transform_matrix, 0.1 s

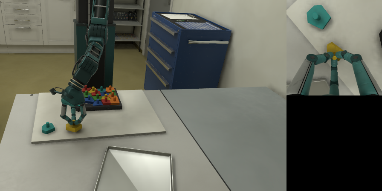R 506 -223 61, 0 0 -100, -39 92 0, 7, tips 0 -11 151, 11 6 151, -10 6 151. Base. Camera 1451 -353 691, -81 37 -46, 37 92 10
matrix: -0.921 -0.389 0.001 0.506 -0.389 0.921 0.001 -0.223 -0.001 0.001 -1.000 0.061; gripper: 0.007; thumb: 0.000 -0.011 0.151; index: 0.011 0.006 0.151; middle: -0.010 0.006 0.151
base: 0.000 0.000 0.000

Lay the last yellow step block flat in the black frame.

matrix: -0.949 -0.315 0.001 0.487 -0.315 0.949 0.001 -0.214 -0.001 0.001 -1.000 0.090; gripper: 0.000; thumb: 0.000 -0.001 0.146; index: -0.003 -0.002 0.143; middle: 0.004 -0.002 0.142
